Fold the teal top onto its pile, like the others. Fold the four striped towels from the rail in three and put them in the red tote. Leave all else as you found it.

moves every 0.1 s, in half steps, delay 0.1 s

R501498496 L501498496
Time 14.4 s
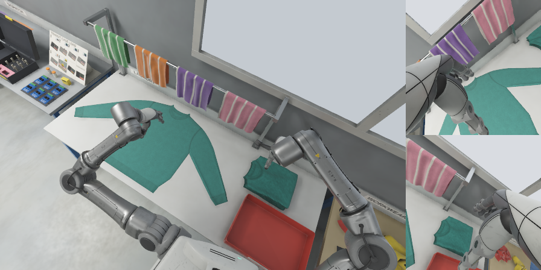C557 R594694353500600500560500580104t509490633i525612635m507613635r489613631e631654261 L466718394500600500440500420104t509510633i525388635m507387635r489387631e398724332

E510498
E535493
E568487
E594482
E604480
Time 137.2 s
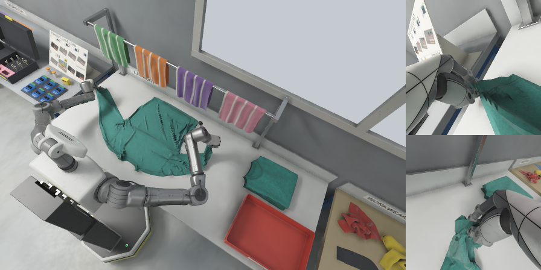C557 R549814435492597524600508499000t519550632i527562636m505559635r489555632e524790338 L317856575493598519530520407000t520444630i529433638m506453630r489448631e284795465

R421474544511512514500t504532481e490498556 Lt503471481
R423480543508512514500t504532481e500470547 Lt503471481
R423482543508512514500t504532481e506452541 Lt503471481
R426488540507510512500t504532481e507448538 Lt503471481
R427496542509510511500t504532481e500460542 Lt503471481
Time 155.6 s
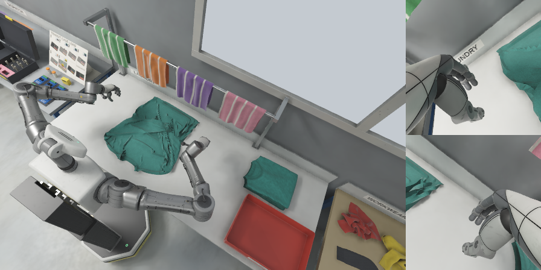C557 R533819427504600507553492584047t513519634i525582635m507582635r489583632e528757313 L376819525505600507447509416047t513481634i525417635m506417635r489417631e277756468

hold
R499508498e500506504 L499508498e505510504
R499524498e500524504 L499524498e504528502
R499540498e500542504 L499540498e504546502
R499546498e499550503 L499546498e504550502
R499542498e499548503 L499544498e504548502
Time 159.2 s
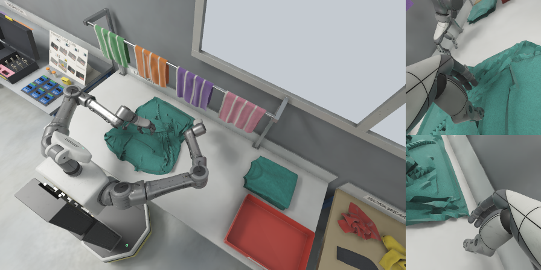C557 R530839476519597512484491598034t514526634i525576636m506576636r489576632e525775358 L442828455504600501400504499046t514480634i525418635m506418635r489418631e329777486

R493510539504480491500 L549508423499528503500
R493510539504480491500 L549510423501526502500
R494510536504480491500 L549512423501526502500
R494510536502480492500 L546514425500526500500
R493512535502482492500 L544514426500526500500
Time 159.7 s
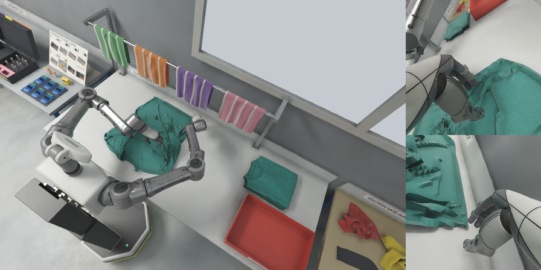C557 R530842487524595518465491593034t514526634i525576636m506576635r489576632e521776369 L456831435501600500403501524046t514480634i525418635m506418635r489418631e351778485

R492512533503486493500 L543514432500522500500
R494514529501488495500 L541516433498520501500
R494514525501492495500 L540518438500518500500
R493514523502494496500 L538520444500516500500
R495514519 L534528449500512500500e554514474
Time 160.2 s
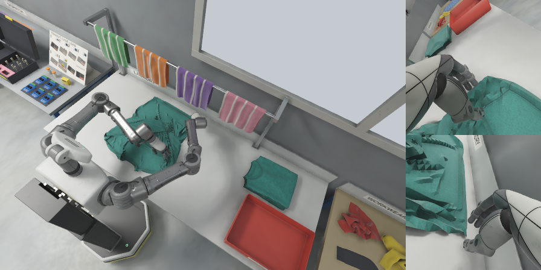C557 R529846496526594522454492588034t514526634i525576636m506576635r489576632e515779378 L467836417500600500410500543046t514480634i525418635m506418635r489418631e370781479

R495516519 L534536451499510498500
R494518518499500498500 L531546455499510498500
R495520515 L530552458499510498500
R495518510 L525550464501508497500
R495512508 L518540472
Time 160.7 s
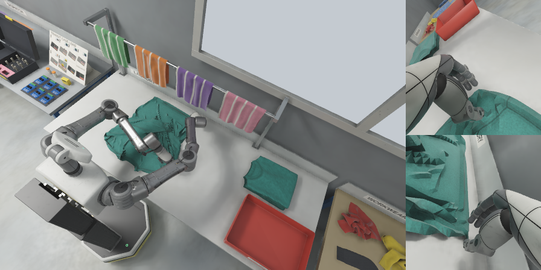C557 R529852501526594522453493588034t514526634i525576636m506576635r489576632e510784385 L476848405500600500414500552046t514480634i525418635m506418635r489418631e384787471

R495504503 L510524482500502500500
hold
hold
L496498500501500497500
hold
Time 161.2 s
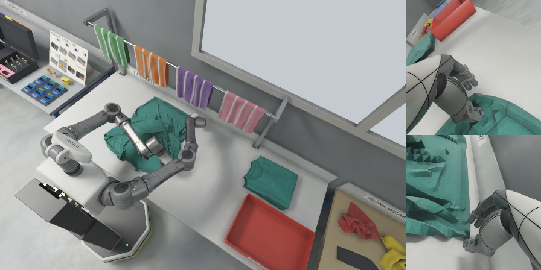C557 R528853502526594522453492588034t514526634i525576636m506576635r489576632e508786387 L479852402500600500415500553046t514480634i525418635m506418635r489418631e387791468

L497498499
hold
hold
hold
R495494499
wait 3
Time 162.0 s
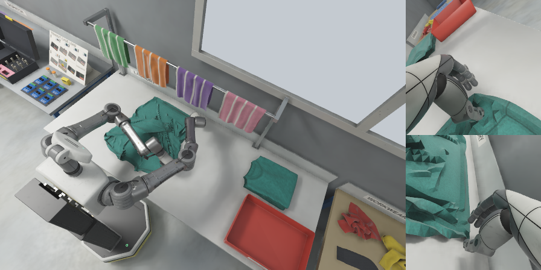C557 R528853502526594522453492588034t514526634i525576636m506576635r489576632e508785387 L479852402500600500415500553046t514480634i525418635m506418635r489418631e387792468

R495514496 L502516503
R496526498 L506532506
R496522498 L505526504
R496506498
hold
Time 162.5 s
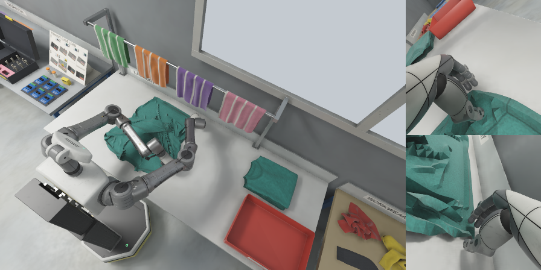C557 R528857502526594522453492588034t514526634i525576636m506576635r489576632e507788388 L480857403500600500415500553046t514480634i525418635m506418635r489418631e387794467

hold
hold
hold
R496500498 L497502499
L497504499
R496502498 L497504499
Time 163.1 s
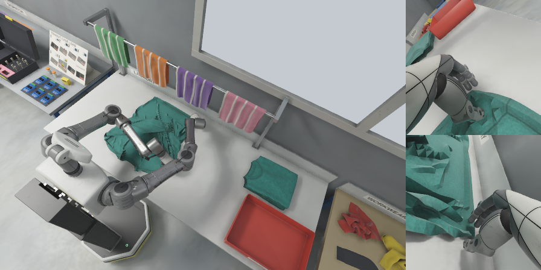C557 R528857502526594522453492588034t514526634i525576636m506576635r489576632e507788388 L480857403500600500415500553046t514480634i525418635m506418635r489418631e387795467

R496502498 L497504499
R495502496 L497506499
R496502498 L497504499
R496502498 L497504499
R495502499 L497504499
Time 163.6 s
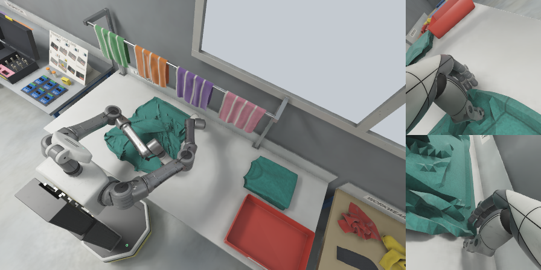C557 R528859502526594522453492588034t514526634i525576636m506576635r489576632e506789388 L480859403500600500415500553046t514480634i525418635m506418635r489418631e387796466

R493502497 L497504499
R495502496 L496504498
R498500497
R496502498t500502500i500498500m500498500r500498500 L497502499t500498500i500502500m500501500r500502500
R496502498t500505499i500496499m500498499r500495500 L497502499t500496499r500504500
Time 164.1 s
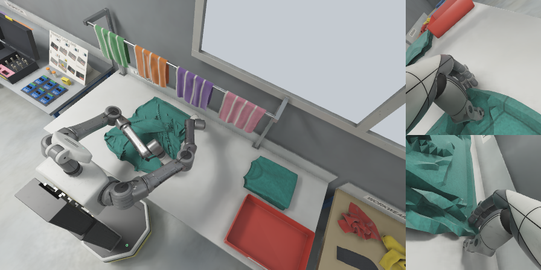C557 R528860502526594522453492588034t514526634i525576636m506576635r489576632e506790388 L480860403500600500415500553046t514480634i525418635m506418635r489418631e387797466

R496502498t500501500i500498500m500499500r500499500 L497504499t501484497i500508499m500504499r500505500
R496504498t500501500 L499504498t500499500i500501500m500502500r500501500
Ri500499500m500499500r500499500 L499504498t500492499i500505499m500503500r500502500
R497502495t500503500i500498500r500496500 L497504499t499504502i500500501m500500501r500501500
Rt501512497i499493498m500496499r500494500 L497506502t499502500
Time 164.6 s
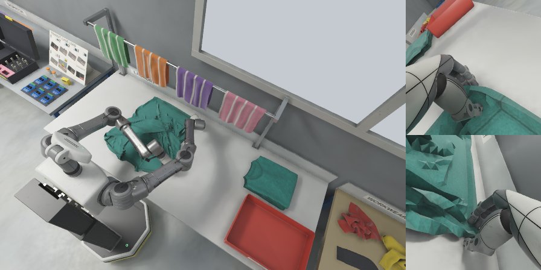C557 R528861502527594523453492588029t515528634i525573635m506574635r489574632e505791389 L480861403501600500415500553033t515472633i525423635m506421635r489422631e387798466

Rt502522493i499487496m500494498 Lt500490498i500506499m500504499r500504500
Rt502520493m500494498r500497500 Lt500502501i500502500m500502500r500502500
Rt502522492i499487496m500492498r500498500 Lt499504501i500501500m501500500r500502500
R496500498t500514495r500497500 L497504499t500493499i499505499m500503500r500504500
R496502498t499508497i499492498r500497500 Lt501482495i499512497m500507498r500505500
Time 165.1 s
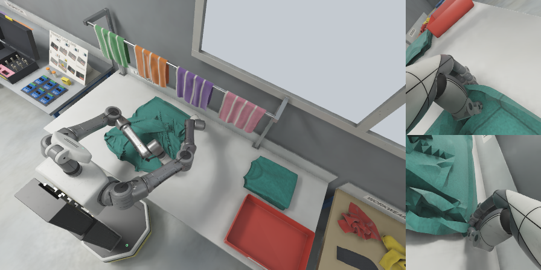C557 R528861502526594522453492588000t519549628i524562632m506566633r489567632e505791389 L480861403500600500415500553027t516469633i525427635m507424635r489426631e387798466

Rt499502500i500494499m500499501r500496500 Lt501480494i499513497
Rt498498502i500496500m500501502 Lt500489497i500506499r500503500
R498504497t498495503i500498501r500497500 Lt498501501i500500501m500502501r500504500
R498504497t498495503r500497500 L497502499t498506502i500498501m500500501
Rt498495502i500500501r500497500 L497504499t498507502m500500501r500503500
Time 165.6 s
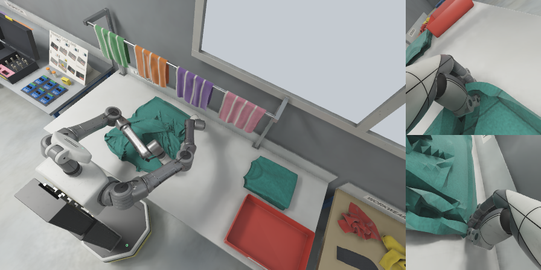C557 R528861502526594523453492588000t518547631i524561634m506563634r489563632e505791389 L480862403501600500415500553004t518455630i524438633m507431633r489432631e387798466

Rt499496502r500497500 Lt498506502i501497501r500503500
R498504497t499497501i501501501 Lt498506502r500502500
Rt499496501i501503501m500501501r500501500 L498506501t498507502i501496501m500499501r500499500
Rt499494501i501505501m500503501r500506500 Lt498509503i500494502m500498501r500495500
Rt499492501i501507501m500504501r500509500 L498504501t498511503i500492502m500497501r500493500
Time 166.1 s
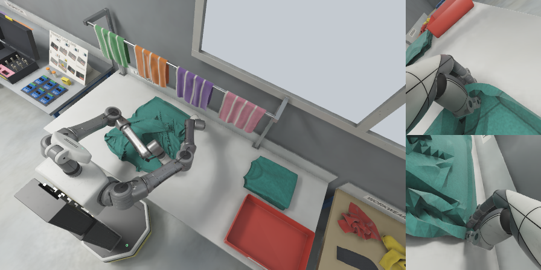C557 R528861502526594523453492588006t517540633i524561635m506564635r489560632e505791389 L480861403501600500415501553009t517459631i524436634m506432634r489435631e387798466

Ri501507501r500508500 Lt498512503i500492502m500497501r500494500
Rt499494500i500508501m500502500 Lt498512502i501493501
R496504498t499495501 L497506502t498511502i501494501
Rt499495501i500506502 Lt498511502i501495501
Rt500499501i501502501m500498500r500498500 Lt499505502i500499500m500501500r500502500
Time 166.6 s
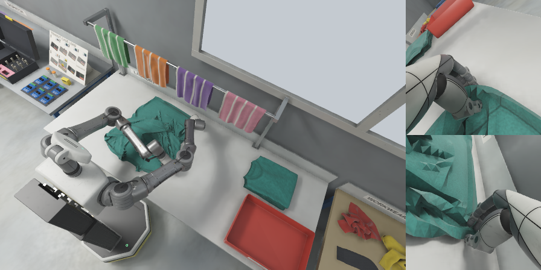C557 R528861502526594523453492588017t516535634i524568635m506568635r489569632e505791389 L480861403501600500415500553023t516467633i525428635m506429635r489428631e387798466

Rt500504499i500499499r500496500 Lt500497500i500503500r500504500
R498502497t502517495i499492497m500495498r500494500 L497506502t502480494i499513496m500506498r500505500
Rt503527490i499486495m500493497 Lt504466486i498521493m500510496r500504500
R496502498t503527488i499485495m500492496 Lt504465483i497520492m500511496r500503500
Rt502526486i498484494m500492497 Lt502475487i498515494m500508497r500503500
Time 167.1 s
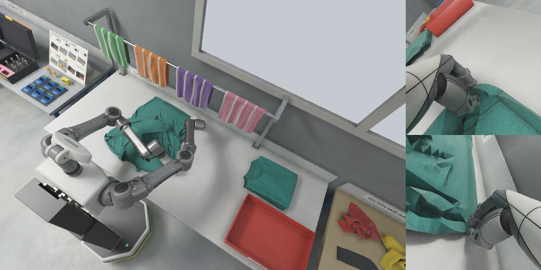C557 R528861502526594522453492588000t518548630i524563633m506562633r489563632e505791389 L480862403500600500415500553000t518453629i524438632m507436633r489433631e387798466

Rt502524488r500499500 Lt502476487r500503500
R496502498t501520489i498484494r500498500 L497504499t502478489i498515495m499505499r500503500
Rt500512494i499485495m500498500r500497500 Lt501483493i498513496r500503500
Rt499505498i499488496m500500501 L497506499t500490496i499510497m500503500r500503500
R496504498t499503499i499490497r500498500 L498506501t500490497i499509498r500503500
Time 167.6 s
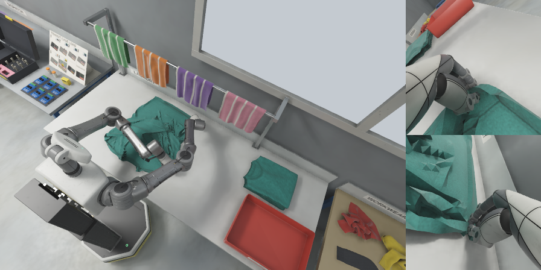C557 R528861502526594523453492588000t520554628i524564635m507557632r489560632e505791389 L480861403501600500415501553000t519452630i524437634m506438633r489438631e387798466

Rt499502500r500498500 Lt500491497i499509498m500503500
Rt499505499i499490497 Lt500488495i499510497m500504499
Rt501515493i498484494m499496499 Lt502475487i498518493m499509497r500502500
Rt502523487i498482492m499494497 L497504502t503471484i498520491m500509496
Rt502525485i497480491m500493497r500499500 Lt503470483i497521491m500509496
Rt502525485i496479490m500494497 L497506499t503470483m500509496r500501500
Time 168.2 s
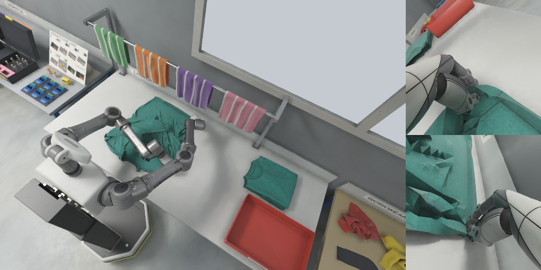C557 R528861503526594523453492588000t520555629i526561634m506554632r489558632e505791389 L480861403501600500415501553000t519451631i528439634m506440634r489441632e387798466

Rt502524485 Lt503470483i493520491r500501500
Rt502524485i498477489r500499500 L497504499t503470483i495522490m499510496r500502500
Rt502520487i491482492m500497499r500498500 Lt504470482
R498504497t501517490m500497500 Lt503470482
R496498498500500500500t496480509i496502501m501508505r500498500 L498498501500500500500t503470482m499511495r500501500
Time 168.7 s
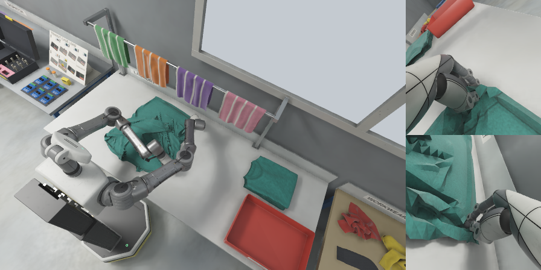C557 R528860502526594523453492588000t521563625i529560634m506550630r489556632e505791389 L480861403501600500415501553000t519450630i529440635m506441634r489443632e387798466

Rt496484509i496498501m501505505r500496500 Lt503470482r500501500
R497500499t497486508i496496501m500502504 Lt503470482
Ri498494500 Lt503470482r500501500
Rt498492505i498491499m500498501 Lt503470482
Ri498489497 L499500498t503470482
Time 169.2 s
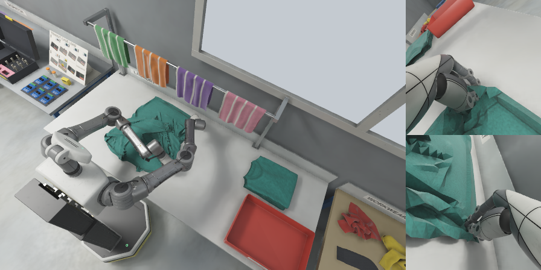C557 R528860502526594523453492588000t519555633i527562637m506552635r489552632e506791388 L480861403501600500415501553000t519449630i530441635m505442634r489445632e387798466

Rt500504498i497488496m500498499 L496498498t503470482i491521490
R496498498t502522489i494479491m499493496 L490494492t503470482
R498494497t505538478i492472487m499490494 L484488486t503470482
R500492496t505540476i491472486m499490494 L480484482t504470482i492522490
R500488496t505538477i490474487 L478482479t504470482r500501500
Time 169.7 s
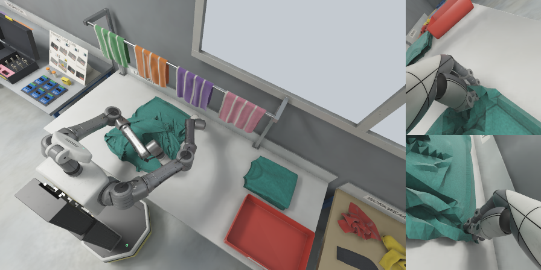C557 R528860503526594523453492588000t519556633i528558637m506544631r489552632e506790388 L478860401501600500415501553000t519449631i529440635m505442634r489445632e386798466

R499484498t504535478i490471486 L475482475t504470482m500511495
R499484498t504534478m500497498 L474482476t503470482i495527487
R499486498t504534478 L474482476t503470482
R499486498t504534479 L475482478t503470482m501510495
R499486498t504533479 L476482477t503470482i496529486
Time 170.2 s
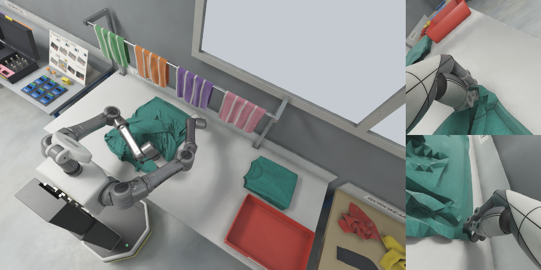C557 R529857503526594523453492588000t520559632i529559637m505540629r489552632e506789388 L472855395501600500415501553000t519448630i525435637m505443634r489446632e385799467

R498488497t498487503i496495498m501514506r500504500 L479484480t503470482
R498490497t498486502i496496499 L483486484t503470482
R498492497i497496499 L487490489t503470482r500501500
Rt499494500i499496499 L491494494t503470482
R496496498t500499499i499494498m500504502 Lt503470482
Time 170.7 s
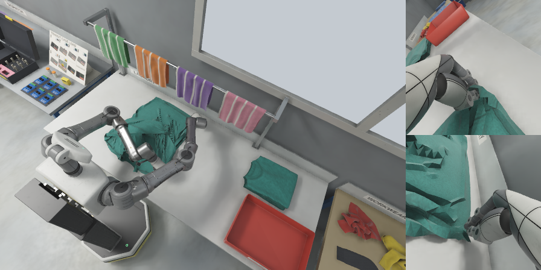C557 R530855502526594523453492588000t519550632i527559637m506549632r489555632e507788388 L468852391501600500415501553000t519447631i525436637m506443634r489446632e384798467

Rt500498500i499496499 Lt503470481
Lt504470481
Lt504470481
Lt504470481
Ri499497499 Lt504470481
Rt500498500m500505503 Lt504470481
Lt504470481
Rt500498500i500499500 Lt504470481
R495496496498502501500t500498500 Lt504470481
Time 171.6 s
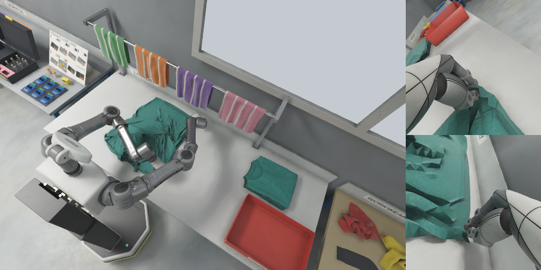C557 R530855503526594523453492588000t518548632i527556636m506550633r489556632e507788388 L468852391501600500415501553000t519447631i526436637m506443634r489447632e384798467

R490494495497508507500t499495500i501503501m500507502r500502500 Lt504470481
R486494492493516511500t499492501i500504501m500507502r500503500 Lt504470481
R483494492489524516500t498488501i500508501m500510501r500507500 Lt504470481
R482494490489528521500t499493501i500508501m500505500r500505500 Lt504470481
R481494488489528521500t499493501i500509501m500506500r500506500 Lt504470481
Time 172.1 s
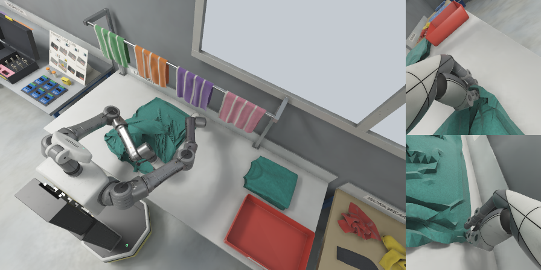C557 R528855501520597515463493593003t517541632i527560637m506559636r489559632e507786388 L468852391501600500415501553000t519447631i526436637m506443634r489447632e384798467

R483494487488528522500t500498501i500508500 Lt503470481
R482492490488526519500t499496501i500509500m500506500r500506500e491488512 Lt503470481
R482494490490522518500t500500501i500505499m501502500r500502500e492490510 Lt503470481
R488496491493516511500t499497501i499504498m501504500r500504500 Lt504470481
R491498494495512508500t499495500i499506498m500506500r500506500 Lt504470481
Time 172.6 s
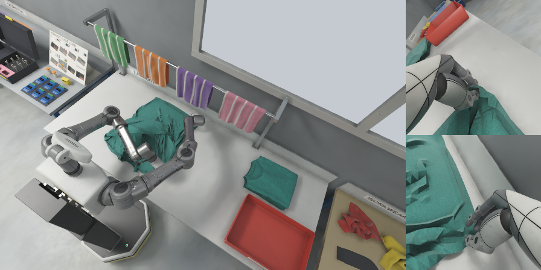C557 R523854498504600502488498599017t516534634i526568638m506567636r489567632e507783389 L468852391501600500415501553000t519447631i526436637m506443634r489447632e384798467

R493508497t499491500i499508499m500509500r500509500 Lt503470481
R493516497t498490500i499509499m500510500r500511500 Lt503470481
R496512498t498490500i500510499m500510500r500511500 Lt503470481
R498502497500500500500t499491500i500509500m500509500r500509500 Lt503470481
Ri500506500 Lt503470481
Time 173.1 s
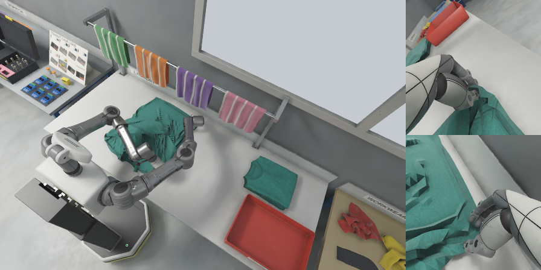C557 R522857498500600500493500600040t514523634i525579635m506579636r489580632e507785389 L468852391501600500415501553000t519447631i526436637m506443634r489447632e384798467

Lt503470481
Lt503470481
R496498498 Lt503470481
R496502498 Lt503470481
R496504498 Lt503470481
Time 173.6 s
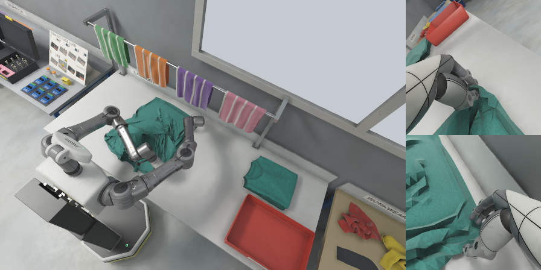C557 R523857498500600500493500600051t513517634i525585635m506585636r489585632e507785389 L468852391501600500415501553000t519447631i526436637m506443634r489447632e384798467

R495504499 Lt503470481
R495502499 Lt503470481
R496502498 Lt503470481
R496504498 Lt503470481
R496504498 Lt503470481
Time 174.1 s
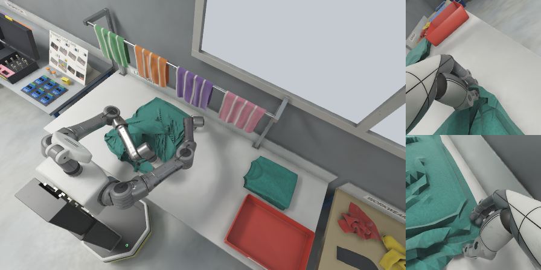C557 R522859498500600500493500600051t513517634i525585635m506585636r489585632e506786390 L468852391501600500415501553000t519447631i526436637m506443634r489447632e384798467

R496504498 Lt503470481
R498504497 Lt503470481
R496504498 Lt503470481
R496504498t500501500i500499500m500499500r500499500 Lt503470481
R496504498t500503500r500497500 Lt503470481
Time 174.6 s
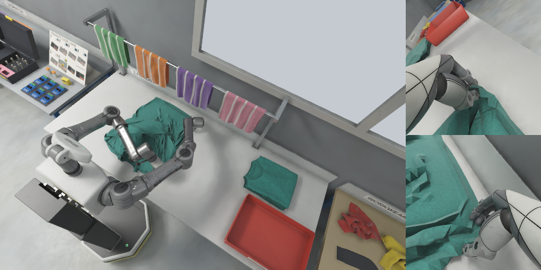C557 R522861498500600500493500600051t513517634i525584635m506584635r489585632e505787390 L468852391501600500415501553000t519447631i526436637m506443634r489447632e384798467

Rt501516498i500492499m500496499r500494500 Lt503470481
Rt502528494i499485497m500492498 Lt503470481
Rt503533491i499481496m500489498r500496500 Lt503470481
R497502495t502527490i499482496m500489498r500495500 Lt503470481
R495502496t499510497i499491499m500492500r500493500 Lt503470481
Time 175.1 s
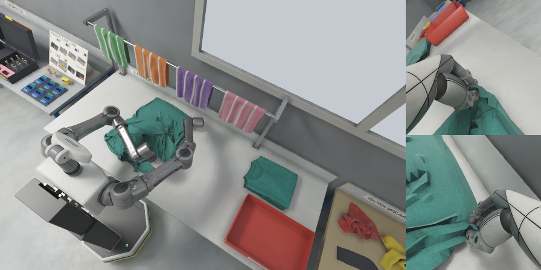C557 R522861498500600500493500600008t519547628i524568632m506575633r489578632e505788390 L468852391501600500415501553000t519447631i526436637m506443634r489447632e384798467

Rt497496503i500498501r500492500 Lt503470481
R496502498t497492504i500500501m500498501r500493500 Lt503470481
Rt497491504m500499501r500494500 Lt503470481
Rt498492503i500502501r500496500 Lt503470481
Rt498493503i501504502m500501502r500499500 Lt503470481
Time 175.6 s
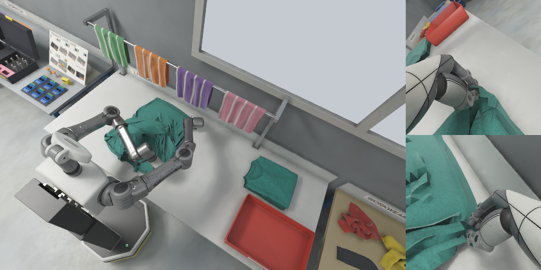C557 R522861498500600500493500600007t518543631i524564633m506568633r489567632e505788390 L468852391501600500415501553000t519447631i526436637m506443634r489447632e384798467

Rt498490503i501507502m500504502r500505500 Lt503470481
Rt497486503i501510502m500507502r500509500 Lt503470481
Rt498486502i501510502m500508501r500509500 Lt503470481
Rt498487501i500509501m500507501 Lt503470481
Rt498489501i500508501m500505501 Lt503470481
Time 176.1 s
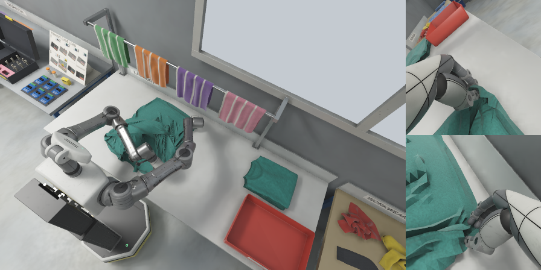C557 R522861498500600500493500600026t515531634i525572635m506574635r489576632e505788390 L468852391501600500415501553000t519447631i526436637m506443634r489447632e384798467

R495504496t498491501i500507501m500504501 Lt503470481
Rt499496501i501504501m500502501r500498500 Lt503470481
Rt500502500i500501500r500496500 Lt503470481
R498506497t502519496i499491498m500495499r500495500 Lt503470481
Rt504534489i499483495m500491497 Lt503470481
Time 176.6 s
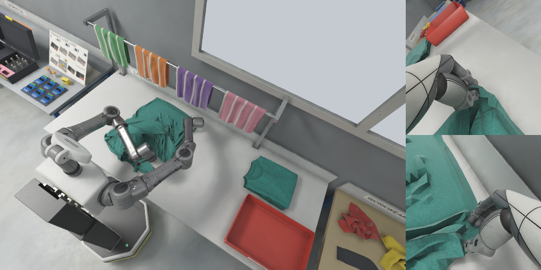C557 R522861498500600500493500600034t514526634i525576635m506577635r489574632e505787390 L468852391501600500415501553000t519447631i526436637m506443634r489447632e384798467

R496504498t505541483i498477493m500487496r500498500 Lt503470481
Rt503528486i499483494m500490497r500497500 Lt503470481
R495500496t501518491m500492499r500496500 Lt503470481
R495502496t500514494i499488497m500495500r500495500 Lt503470481
Rt499507498i499491498m500497500r500496500 Lt503470481
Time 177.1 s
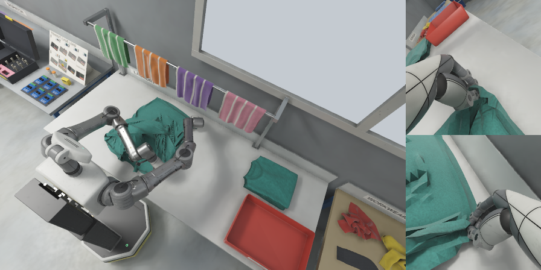C557 R522861498500600500493500600000t519551628i525565633m507565633r489568632e505788390 L468852391501600500415501553000t519447631i526436637m506443634r489447632e384798467

Rt498501501i499494500m500499501r500496500 Lt503470481
Rt498498502i499495500r500497500 Lt503470481
R496506498t498497502i499497500m500500501 Lt503470481
Rt498488504i500504501m500502501r500501500 Lt503470481
R497506495t498491503i501503501r500501500 Lt503470481
R497504495t499501500i500498500m500500501r500498500 Lt503470481
